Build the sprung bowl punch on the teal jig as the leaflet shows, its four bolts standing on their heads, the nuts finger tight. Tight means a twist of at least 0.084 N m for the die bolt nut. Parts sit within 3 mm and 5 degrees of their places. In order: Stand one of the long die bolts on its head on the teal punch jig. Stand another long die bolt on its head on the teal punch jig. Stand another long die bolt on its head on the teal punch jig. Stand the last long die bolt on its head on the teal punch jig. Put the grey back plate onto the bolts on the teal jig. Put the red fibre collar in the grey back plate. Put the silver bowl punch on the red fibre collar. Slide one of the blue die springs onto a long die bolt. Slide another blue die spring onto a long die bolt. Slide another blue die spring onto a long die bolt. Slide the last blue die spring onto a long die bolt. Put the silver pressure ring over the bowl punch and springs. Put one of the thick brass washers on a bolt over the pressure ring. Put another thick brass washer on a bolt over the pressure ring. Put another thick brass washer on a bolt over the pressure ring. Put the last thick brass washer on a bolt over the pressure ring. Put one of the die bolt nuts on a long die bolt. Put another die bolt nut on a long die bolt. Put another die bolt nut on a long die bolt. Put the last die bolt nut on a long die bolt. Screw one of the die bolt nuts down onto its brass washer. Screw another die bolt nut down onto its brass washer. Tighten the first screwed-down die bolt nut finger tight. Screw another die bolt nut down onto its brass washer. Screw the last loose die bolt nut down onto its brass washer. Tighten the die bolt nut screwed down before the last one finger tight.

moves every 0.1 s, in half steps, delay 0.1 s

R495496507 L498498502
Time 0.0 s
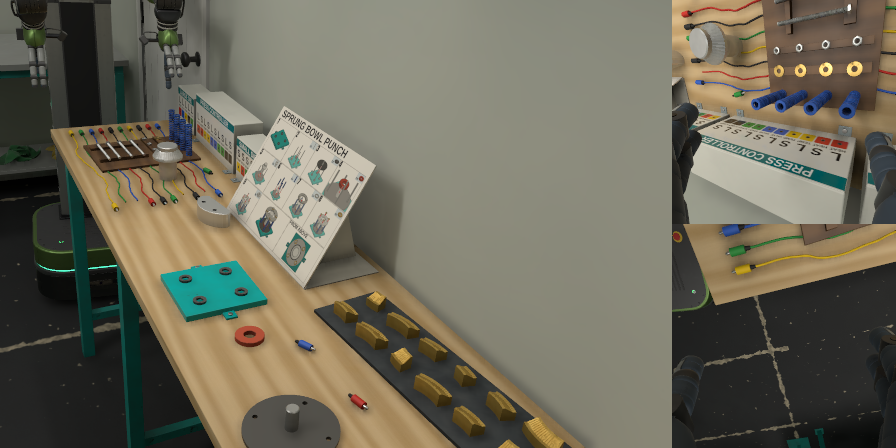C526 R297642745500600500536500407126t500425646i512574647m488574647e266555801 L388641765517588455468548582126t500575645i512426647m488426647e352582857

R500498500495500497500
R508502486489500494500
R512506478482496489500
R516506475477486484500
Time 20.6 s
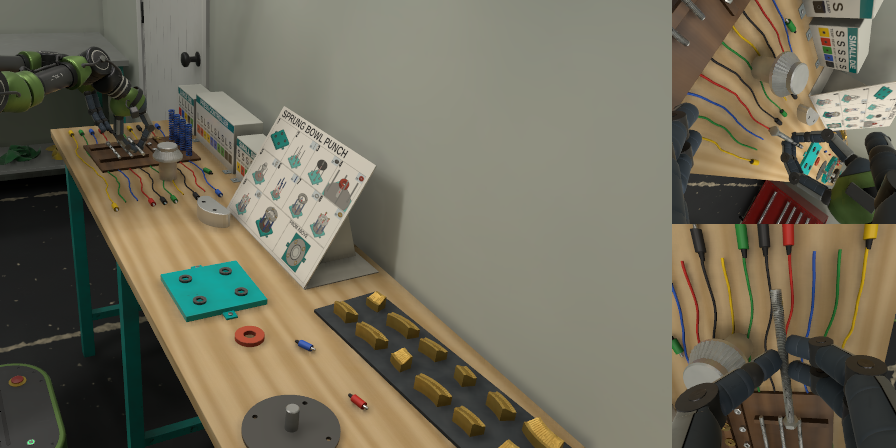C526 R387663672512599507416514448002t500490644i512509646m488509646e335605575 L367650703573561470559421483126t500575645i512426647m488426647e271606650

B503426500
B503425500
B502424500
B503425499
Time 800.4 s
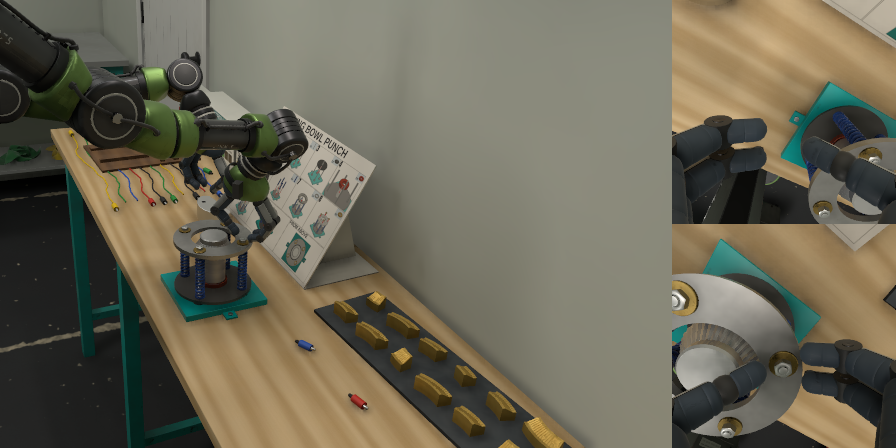C526 R468660555500600500596500472024t500479629i512520630m488519630e420578498 L443653594500600500580500439024t500521629i512480631m488481630e350599567

hold
hold
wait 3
R495496497
hold
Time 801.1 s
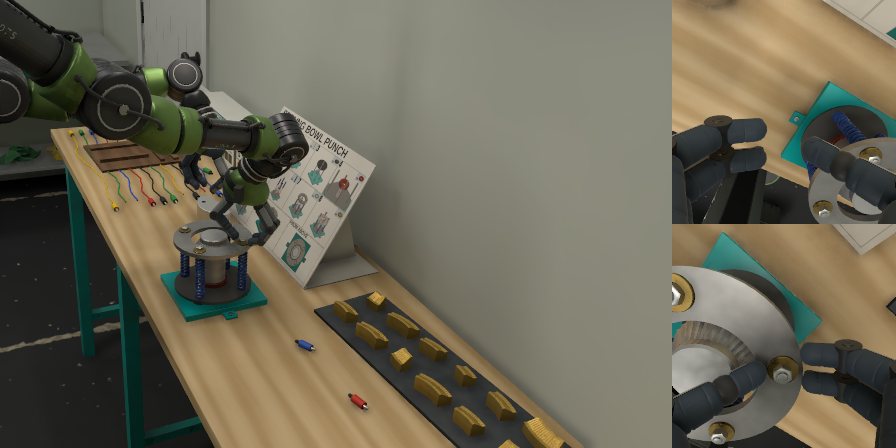C526 R468662555500600500597500474024t500479629i512520630m488519630e421577498 L443653594500600500580500439024t500521629i512480631m488481630e350599567

hold
hold
Rt500504500i500496500m500496500
Rt500505500i500495500m500495500
Rt500505500i500495500
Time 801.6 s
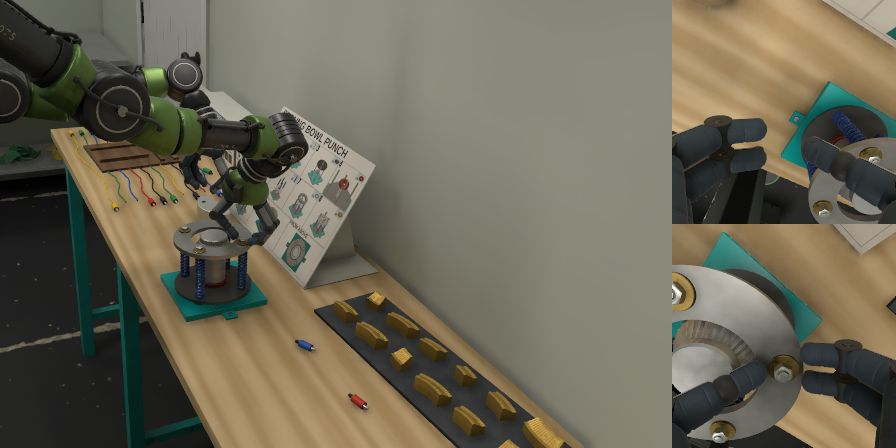C526 R468661555500600500597500474020t500481629i512518631m488518630e421577498 L443653594500600500580500439024t500521629i512480631m488481630e350599567

Rt500505500i500495500m500495500
Rt500505500i500495500m500495500
Rt500505500i500495500m500495500
Rt500499500i500495500m500498500
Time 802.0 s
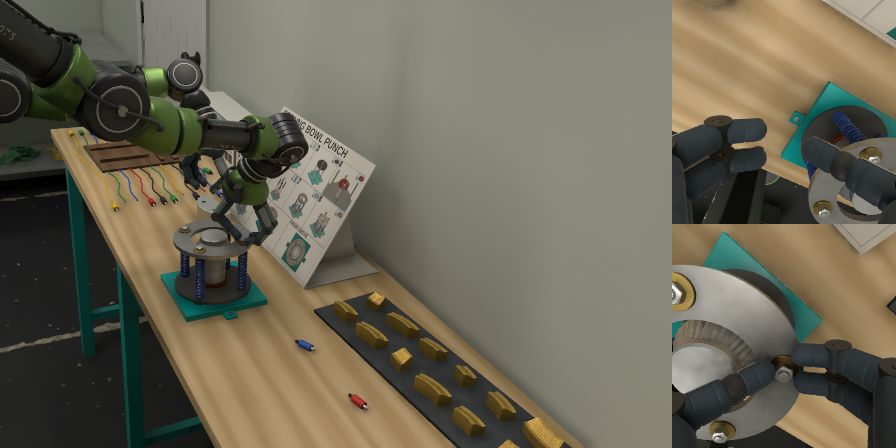C526 R467661555500600500597500474009t500486630i512512631m488513631e421577498 L443653594500600500580500439024t500521629i512480631m488481630e350599567

Ri500495500m500501500
Ri500495500
Rt500501500i500500499m500499500
Rt500508496i500497497m500493497
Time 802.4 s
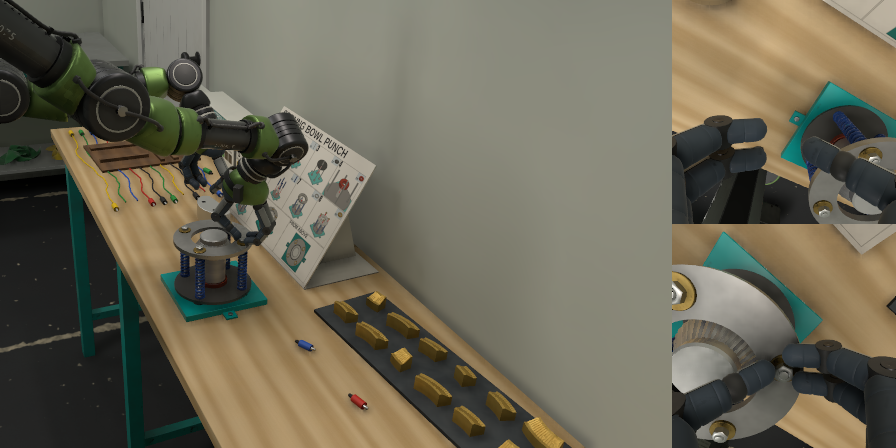C526 R467661555500600500597500474008t500485630i512506631m488513631e421577498 L443653594500600500580500439024t500521629i512480631m488481630e350599567

Rt500515491i500492495m500488494
Rt500518487i500489493m500486492
Rm500485491
Rt500517487i500494497m500483491
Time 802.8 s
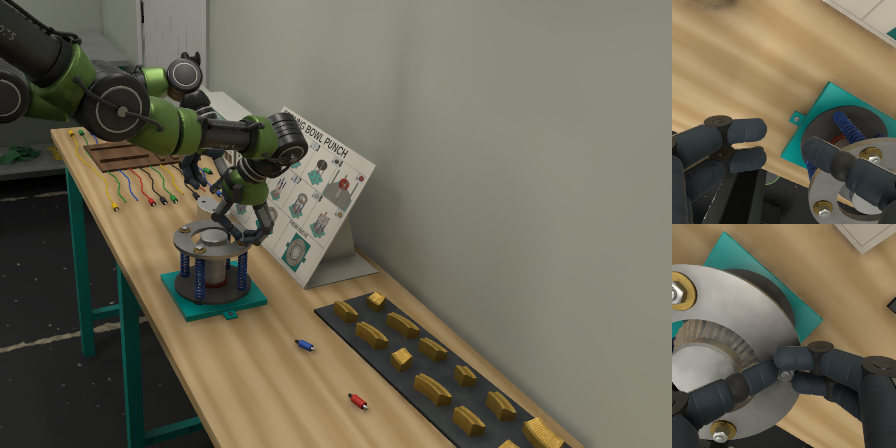C526 R467661555500600500597500474001t500488629i512499625m488513631e421577498 L443653594500600500580500439024t500521629i512480631m488481630e350599567

hold
hold
R500496498
R499494496
hold
